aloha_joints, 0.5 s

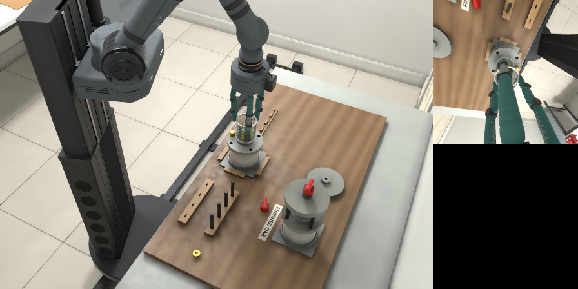R joints 62 -75 29 121 -8 35 52, 441 -63 191, 0 1 -100, -75 -66 -1, 58. Torso joints 907. Base. Camera 482 -1013 1070, -9 69 -72, 99 13 0
[1.086, -1.316, 0.499, 2.113, -0.134, 0.612, 0.910, 0.46, 0.907, 0.000, 0.000, 0.000]

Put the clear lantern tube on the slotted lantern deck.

[1.092, -1.322, 0.532, 2.122, -0.119, 0.562, 0.921, 0.43, 0.907, 0.000, 0.000, 0.000]
